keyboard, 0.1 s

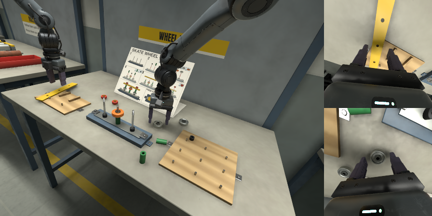R 37 381 554, 0 100 0, -100 0 -2, 66. L -522 349 763, 0 100 0, 98 1 -19, 56. Base. Camera 1255, 7 49 87, 99 -14 0

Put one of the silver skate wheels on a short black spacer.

R> f4 x12
